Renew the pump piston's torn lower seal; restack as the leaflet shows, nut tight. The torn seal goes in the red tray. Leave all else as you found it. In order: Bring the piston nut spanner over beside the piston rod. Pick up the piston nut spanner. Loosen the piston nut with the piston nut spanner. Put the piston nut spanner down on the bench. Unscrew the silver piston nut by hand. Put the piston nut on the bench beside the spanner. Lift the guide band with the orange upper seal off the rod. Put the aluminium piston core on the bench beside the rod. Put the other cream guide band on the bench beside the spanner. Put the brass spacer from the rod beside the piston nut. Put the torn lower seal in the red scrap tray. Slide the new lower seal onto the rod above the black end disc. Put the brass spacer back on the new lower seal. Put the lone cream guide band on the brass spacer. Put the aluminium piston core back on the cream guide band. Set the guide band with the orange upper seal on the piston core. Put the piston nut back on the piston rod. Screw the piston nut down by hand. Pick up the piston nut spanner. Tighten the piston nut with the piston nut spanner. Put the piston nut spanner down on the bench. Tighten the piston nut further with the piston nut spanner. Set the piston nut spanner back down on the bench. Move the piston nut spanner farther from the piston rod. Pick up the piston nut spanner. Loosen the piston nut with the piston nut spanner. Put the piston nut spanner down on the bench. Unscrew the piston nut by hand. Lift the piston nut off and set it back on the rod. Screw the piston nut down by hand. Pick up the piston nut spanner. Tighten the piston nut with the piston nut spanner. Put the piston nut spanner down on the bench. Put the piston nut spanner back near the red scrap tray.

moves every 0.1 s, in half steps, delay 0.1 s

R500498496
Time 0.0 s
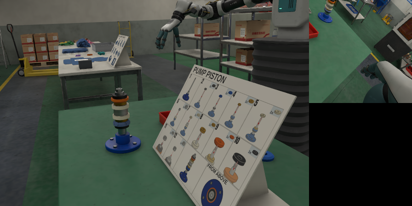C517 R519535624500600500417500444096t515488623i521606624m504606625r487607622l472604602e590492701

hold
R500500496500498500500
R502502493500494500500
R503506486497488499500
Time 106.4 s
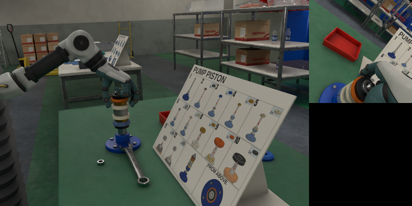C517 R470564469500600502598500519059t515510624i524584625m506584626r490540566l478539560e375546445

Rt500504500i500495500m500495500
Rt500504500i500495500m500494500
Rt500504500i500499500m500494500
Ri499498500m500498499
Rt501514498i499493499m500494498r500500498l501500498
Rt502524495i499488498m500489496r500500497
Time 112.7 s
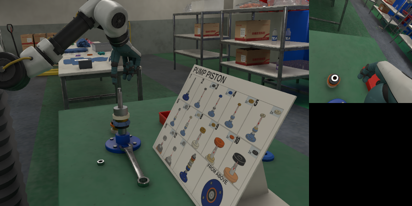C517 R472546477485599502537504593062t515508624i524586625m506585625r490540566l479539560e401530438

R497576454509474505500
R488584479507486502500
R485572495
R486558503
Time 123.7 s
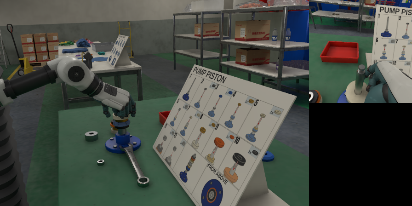C517 R470573468501587550600500498044t515506625i515587625m506543574r490540566l479539560e368544422

hold
Rt500504500i500495500
hold
Rt500504500i500495500
Rt500503500i500495500
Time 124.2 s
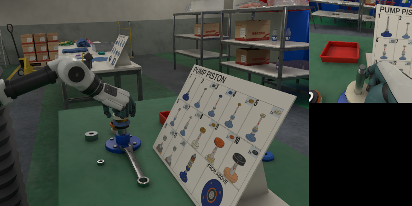C517 R470573468501587550600500498039t515509625i515583625m506543574r490540566l479539560e368544423

Rt500503500i500495500
Rt500503500i500495500
Rt500504500i500500499
Rt500504500i500501500
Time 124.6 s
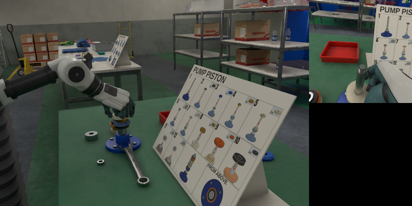C517 R470573468501587550600500498033t515513625i515579625m506543574r490540566l479539560e368544423

Ri500494500
Rt501513498i502483498m500500497r500500498l500500498
Rt502522496i503474495r500500497
Rt502525495i503473494m500500497r500500497l500500497
Rt502526494i503472493m501500497r500500497
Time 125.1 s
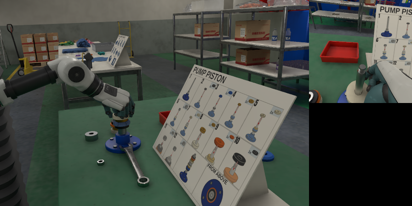C517 R470573468501587550600500498030t515515624i515577625m506543572r490540564l479539558e368544423

R498492501m501500497r500500497l501501498
R498480501m500500497r500500497l501501498
R498464501m500500497r500500497l500501498
R499448503
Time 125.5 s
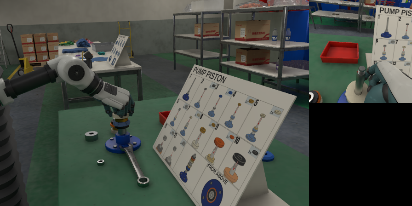C517 R470571468501587550600500498030t515515624i516577625m506544568r490540560l479540555e368544422

R498434501m500500497r500501497l500500498
R499424503
R499418503m500501498l500501498
R499420503
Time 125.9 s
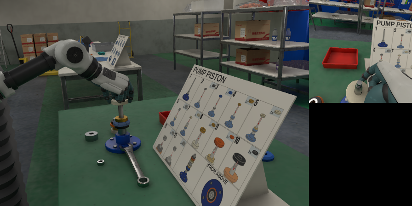C517 R470559468501587550600500498030t515515624i516577625m506544564r490541557l479541552e371542419

R498424501m500501498r499501499l500501499
R498436501
R499454503
R499474503r500502499
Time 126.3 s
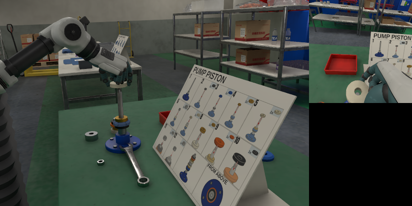C517 R470546468501587550600500498031t515515624i516577625m506545562r490542556l478542551e377539416

R499486503
hold
hold
hold
R499500487502506499500
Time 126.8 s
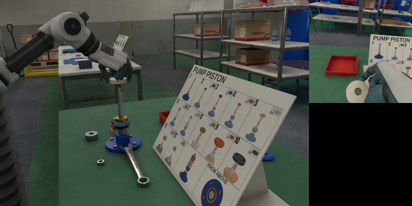C517 R470544468501587550600500498031t515515624i516577625m506545562r490543555l478542551e378538415

R500506468500516500500
R501522437500532500500
R500540416500548500500
R497562405500562500500
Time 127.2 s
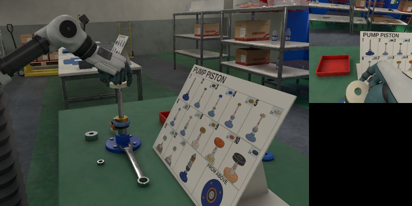C517 R471547460508587549599500483031t515515624i516577625m506545562r490543555l478542551e375536409

R493574406499568498500
R493582406497572499500
R494582408498572501500
R496584407498574501500
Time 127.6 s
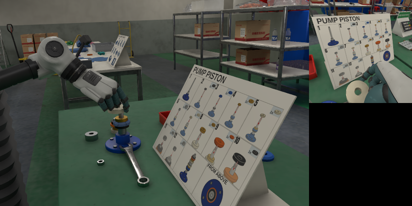C517 R471561441529587541582500442031t515515624i516577625m506545562r490543555l478542551e364537405

R496586407500572500500
R497586409498572501500
R497584415498568501500
R497586432498556501500
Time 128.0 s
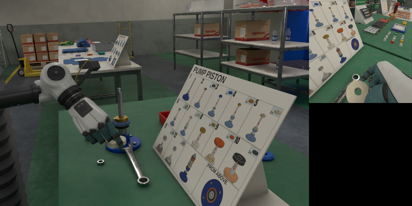C517 R471578422544587523546501411031t515515624i516577625m506545562r490543555l478542551e360541411

R497584454500538500500
R498576477500520500500
R498560494t502520497i501479496
R499538503t500507499i500493499
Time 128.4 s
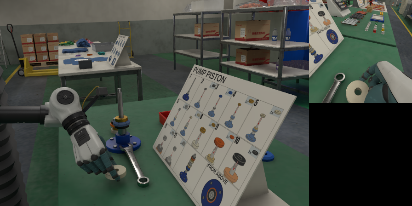C517 R471594413548587513524501403031t515515624i516577625m506545562r490543555l478542551e362544418

R499518503t500499500i501501500
Rt500497500i501503500
Rt500496500i501505500
Rt500489500i500511500m500499505r500498504l501498502
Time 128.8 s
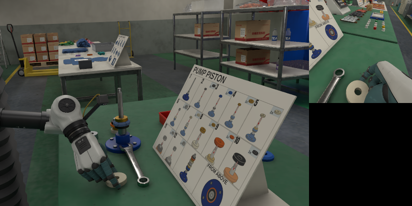C517 R471598413548587512524501403035t516513624i516580625m506545562r490543555l478542551e362545421

Rt499489500i499511500m500499506l500499503
Rt499491500i499507500m500500507r500498507l501498506
Rm500500506r500500504
Ri500501500m500500506r500499506l501499505
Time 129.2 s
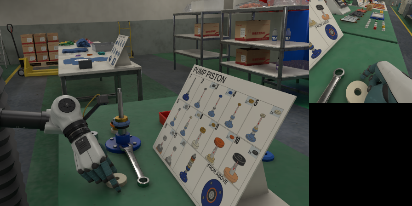C517 R471598413548587512524501403051t515501624i515591626m506544569r490541562l479540556e362545421

R501494502t500512500i500490500m500500502r500499502l500500502
R501488502t501523500i501480500m500500498r500500499l500501498
R500472504499498498500t501529498i502474498r500500497l501500497
R500454511499494498500t500493500i500508500m500500502r500500502l500500501
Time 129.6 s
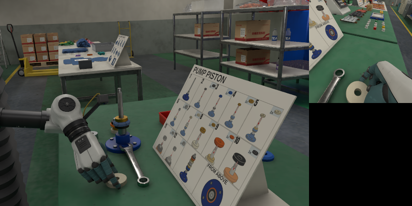C517 R471597413548587512524501403032t515515625i516579626m506544572r490540563l479540557e363545420

R498438529500482500500t499495499i499505499r500500502l500499502
R498430555498464501500t500495499r500500502l500500502
R495430579500446500500t500500499r500500501l500500501
R495432597500436500500t500501500i500499500
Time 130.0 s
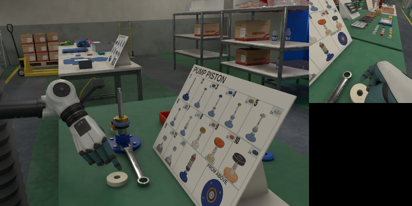C517 R471586420546587519540500408039t515510624i515583625m506544574r490540565l479539559e360544417

R496436605500430500500
R497436608500428500500
R499436608500426500500
R499436608502428499500
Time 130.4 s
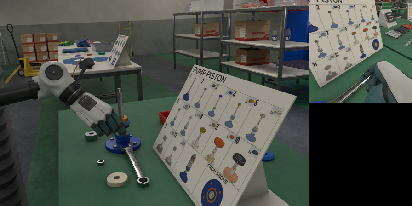C517 R469574441532587538577500436037t515511624i515583625m506544574r490540566l478539559e357543415

R501448603502434499500
R500470592503446501500
R504502576501462502500
R505530558500480500500
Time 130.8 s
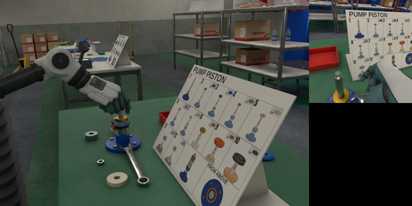C517 R468566460514587548596500472037t515511624i515583625m506544574r490540566l478539559e362544417

R505544541
R505542528
R504530520500500500500
R503518512
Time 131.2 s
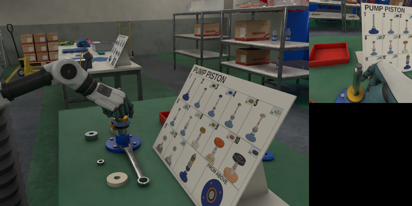C517 R470574467512587549597500477037t515511624i515583625m506544574r490540566l478539559e363547428

R500508506t500505500i500495500
hold
Ri500495500
Rt500504500i500495500
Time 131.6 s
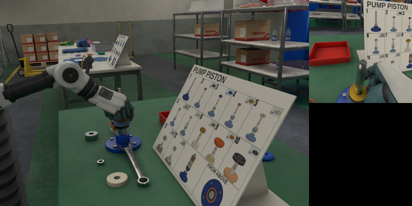C517 R470576468512587549597500477031t515515624i515578625m506544574r490540566l478539559e363547430

Ri500495500
Rt500504500i500495500
Rt500504500i500501500
Rt500504500i500501500
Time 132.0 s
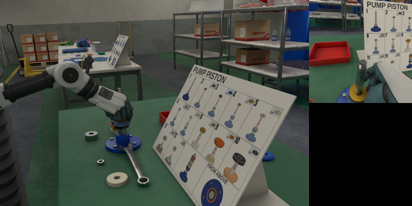C517 R470576468512587549597500477025t515519624i515575625m506544574r490540566l478539559e363547430

Ri500495500
Rt501513497i502485497m500500498r500500498l501500498
Rt502522494i503476494m500500497r500500497
Rt502525493i503475493m500500497r500500497l501501497
R499494503t502525493i503474492m500500497r500500497
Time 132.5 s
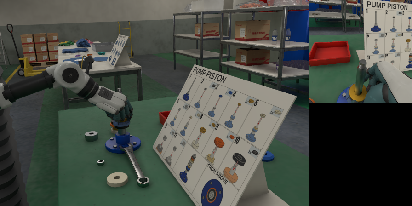C517 R470576468512587549597500477022t515522624i515573625m507544572r490540564l479539558e363547430

R499492503m500500497r500500497l501500498
R498480501m500500497r500500497l500500498
R498462501m500500497r500500497l500500498
R498440501
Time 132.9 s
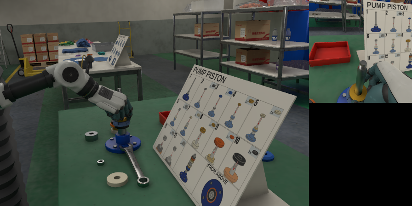C517 R470575469512587549597500477021t515522624i514572625m507544568r490540560l479540555e363547430

R499426503m500500497r500501498l500501498
R499416503
R498414501m500500497r500501498l500501498
R498416501
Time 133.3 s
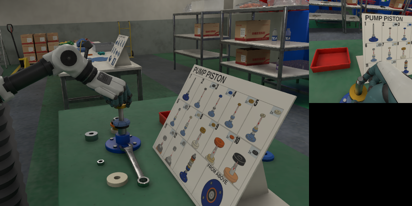C517 R470562469512587548597500477021t515522624i514572625m507544565r490541558l479541553e366546428

R500420500
R498430501m500501499r499501499l500501499
R498448501
R499470503
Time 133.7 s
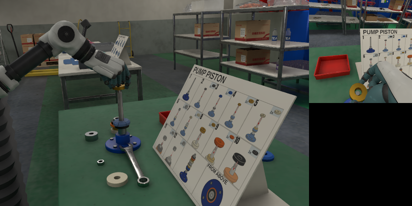C517 R470547468512587548597500477021t515522624i514572625m507544563r490541556l478541551e373544425

hold
R499494503
hold
hold
R487496494
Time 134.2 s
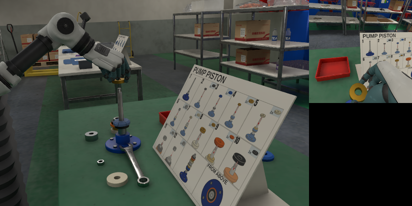C517 R470544468512587548597500477021t515522624i514572625m507545562r490542556l478542551e374543425

R472500483
R456516470
R443538464
R441570465502498499500
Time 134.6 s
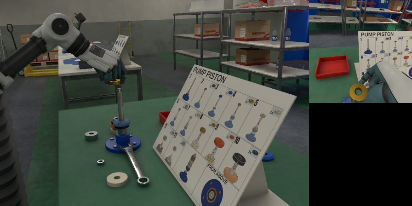C517 R466545465512587548597500477021t515522624i514572625m507545562r490542556l478542551e370542418

R444594472
R450612477
R453614480500502500500
R455614479
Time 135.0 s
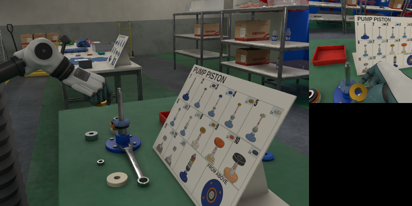C517 R455562459512586549598500478021t515522624i514572625m507545562r490542556l478542551e354540407

R458614480
R466608485
R479600491
R490580495
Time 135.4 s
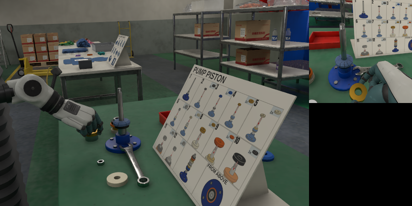C517 R447584455512586549597500477021t515522624i514572625m507545562r490542556l478542551e341541409

R496560500t501519495i503480495r500501500
R501534502t500506499i501493499
R501516504t500499500i500501500r500499500
Rt501497500i500503500r500499500
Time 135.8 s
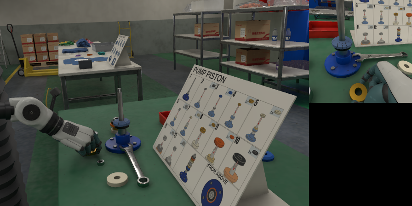C517 R446598454512586549597500477022t514521624i514573625m507545562r490543556l478542551e339544414

Rt501496500i500505500
Rt500489500i500509500m500499505r500500503l500498504
Rt500489500i501510500m500499506r500499504l500499503
R501500502t500490500i501509500m500500506r500499507l501498505
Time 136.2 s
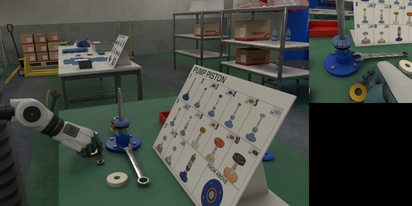C517 R446598454512586549597499477030t515516624i514579625m507545564r490541557l478541552e339544415

Ri501502500m500500506l501500503
Ri500498500m500500505r500500502l500500503
R499496503i500496500m500499504r500500502l500500502
R499488503t499502500r500500503l501499503
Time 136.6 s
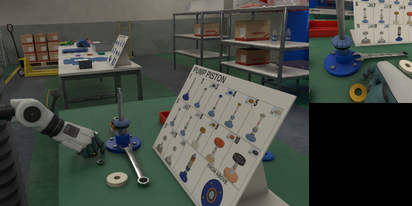C517 R446598454512586549597500477042t516507624i515585625m507544572r490540563l478540557e339544415

R503472503t500514500i501489500m500500499r500500501l501499501
R510450505499502498500t501524498i502481498m500500497r500500497l500500498
R528428511500504500500t501517498i501486498r500500498l500500498
R546414519500506500500t500499500i500502500m500499500
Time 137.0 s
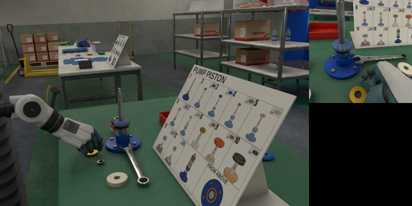C517 R447592454513586549597499476017t516524623i516569624m507543572r490540563l478540557e341543413

R565404524500508500500t499482502i499518502m500500502r500500502l500500502
R576406528500510500500t499479501i499520501m500501503
R577418532500510500500i499513500r500500502
R567446534498508501500l501500501
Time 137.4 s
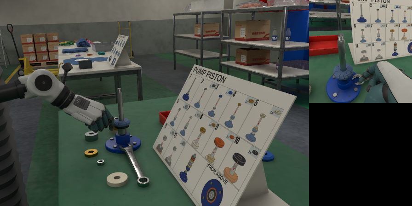C517 R458577458515586548596499471037t515511625i515583626m507543573r490540565l478539558e350544415

R548484535498506501500t500498500r500500501
R531518535
R515540533
R508542527
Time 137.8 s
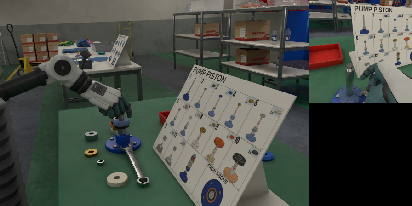C517 R468572464516587547595500467046t515505624i515588625m507544574r490540566l479539559e360547428

R505532519
R503518514
R501508508
hold
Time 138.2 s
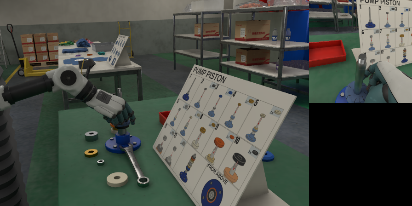C517 R470579468517587547595500467046t515505624i515588625m507544574r490540566l479539559e360549435

hold
hold
Rt500505500i500494500
hold
Rt500505500i500494500
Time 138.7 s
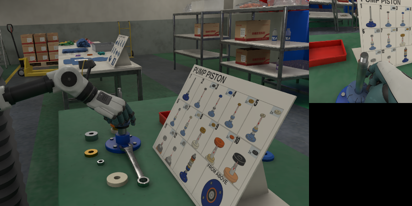C517 R470579469517587547595500467044t515506624i515587625m507544574r490540566l479539559e360549435

Rt500504500i500495500
Rt500504500i500495500
Rt500504500i500499500
Rt500504500
Rt500499500i500499500
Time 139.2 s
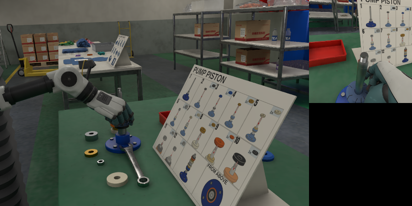C517 R470579469517587547595500467034t515513624i515581625m507544574r490540566l479539559e360549435

Rt501509499i501489499m500499499r500500499l500500499
Rt501519498i502479497m500500497r500500497l500500497
Rt502526495i503473494m500500497
Rm500500497r500500497l501500497
R498494501t502527495i503473494m500500497r500500497
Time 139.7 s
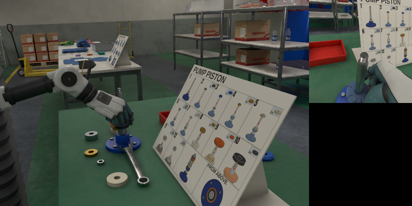C517 R470579468517587547594500467031t515515624i515578625m507544572r490540563l479539557e360549435

R498490501m500500497r500500497l501501498
R498476501t502526494m500500497r500500497l500500498
R499456503
R499434503m500500497r500501497l500500498
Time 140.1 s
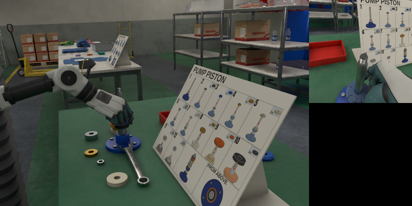C517 R470577468517587547595500467031t515515624i515579625m507544568r490540560l479540554e361549434

R499418503
R498410501m500500497l500501498
R500408500
R499410503501500502500m500501498r499501499l500501499
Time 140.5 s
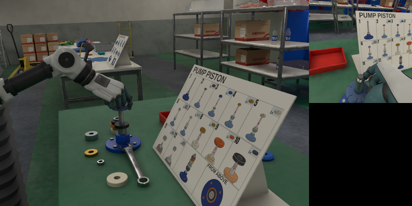C517 R470562468517587547594499467031t515516624i515579625m507544564r490541557l479540552e365547432

R499410503
R499424503
R500444500r500502499l500501500
R498468501
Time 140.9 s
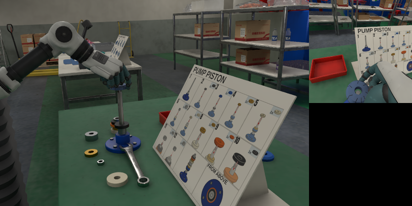C517 R470547468516587547594500467031t515515624i515579625m507545563r490542556l478541551e372545431

hold
hold
R499498503
hold
hold
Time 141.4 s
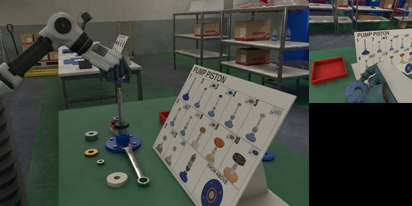C517 R470544468516587547594500467031t515515624i515579625m507545563r490543556l478542551e373545431

hold
R500490494499510498500
R499482481499522498500
R498468462500544500500
R499460447500560500500
R501452437500572500500
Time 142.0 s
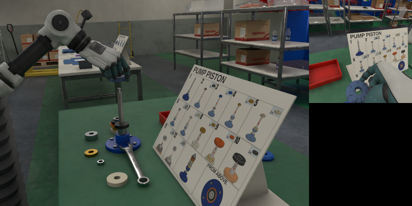C517 R470542464523587545589500454031t515515624i515579625m507545563r490543556l478542551e373545433

R501452437498572501500
R500460451498556501500
R500474468498538501500
R500486485500520500500
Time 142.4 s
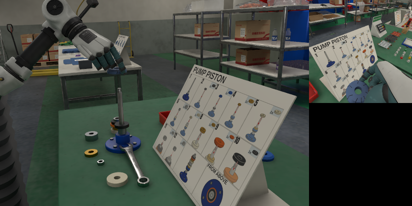C517 R471533452540587531561500421031t515515624i515579625m507545563r490543556l478542551e378545441

R498492494
hold
hold
R499496503
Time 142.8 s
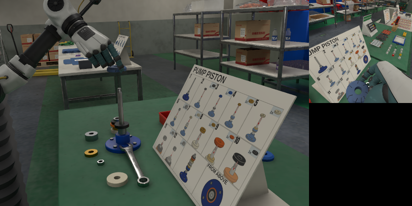C517 R471532450542586527554500416031t515515624i515579625m507545563r490543556l478542551e379544442

B500502500
B500508500
B500518499
B500528498
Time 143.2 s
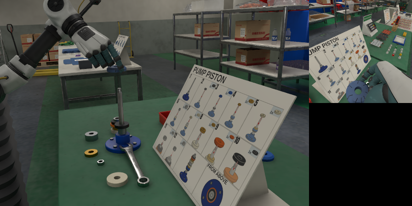C517 R471532451542587527554501416031t515515624i515579625m507545563r490543556l478542551e379544443

B500537498
B500545498
B500552498
B501558497
